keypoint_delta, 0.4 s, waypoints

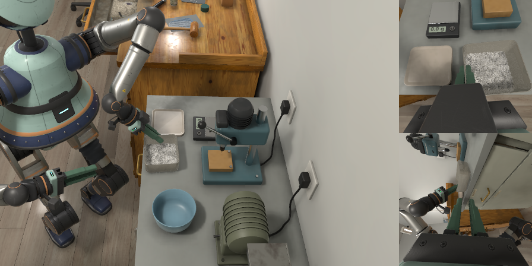R -274 1019 731, 80 22 56, -17 98 -13, 16. L -72 1038 896, 64 77 6, 10 -1 -99, 3. Camera 1075, 5 74 67, 100 -7 0

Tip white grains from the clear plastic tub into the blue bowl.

R500500500 L503472499497503505498502496
